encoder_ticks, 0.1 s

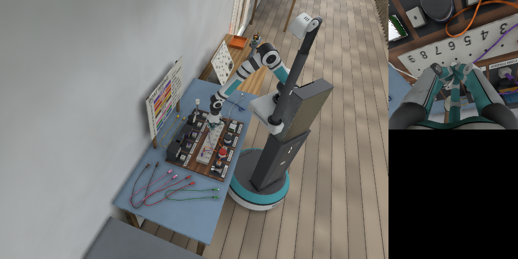R joints -73 33 112 0 35 16, 203 466 910, 0 -1 -100, 54 84 -1, 1, tips 0 -7 144, 7 -4 144, 9 4 144, 1 9 143, -6 -2 144. Torso joints 734. Base. Camera -698 1191 2196, 55 -35 -76, -49 -87 4
1219,2426,3326,2048,2443,2227,1,0,-7,144,7,-4,144,9,4,144,1,9,143,-6,-2,144,734,0,0,2048

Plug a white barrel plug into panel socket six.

1217,2431,3324,2051,2437,2225,30,0,16,126,-25,8,115,-15,-20,115,15,-20,115,25,8,114,734,0,0,2048
